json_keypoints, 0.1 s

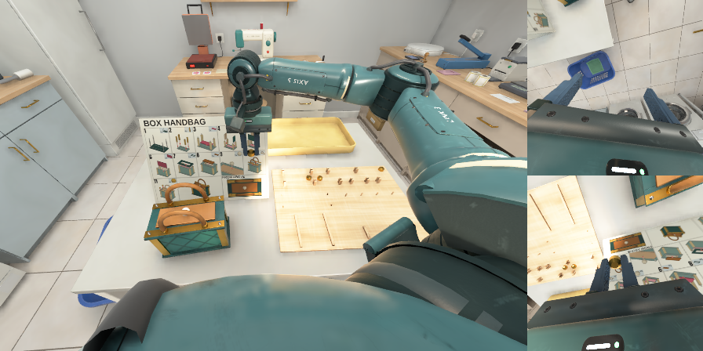R 488 -216 243, 0 -1 -100, 45 89 -1, 21. L 475 377 426, 0 0 -100, -61 79 0, 110. Base. Head -29 46. Camera 100 -39 581, 61 -34 -72, -49 -87 0
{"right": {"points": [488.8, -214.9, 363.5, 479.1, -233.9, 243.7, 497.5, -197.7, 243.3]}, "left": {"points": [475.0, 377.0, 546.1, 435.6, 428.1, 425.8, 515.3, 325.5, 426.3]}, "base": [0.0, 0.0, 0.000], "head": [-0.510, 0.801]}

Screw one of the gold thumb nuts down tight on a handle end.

{"right": {"points": [506.2, -156.7, 363.5, 503.5, -166.8, 243.6, 508.8, -147.5, 243.5]}, "left": {"points": [475.3, 377.4, 545.8, 435.8, 428.3, 425.5, 515.5, 325.6, 426.1]}, "head": [-0.508, 0.801]}
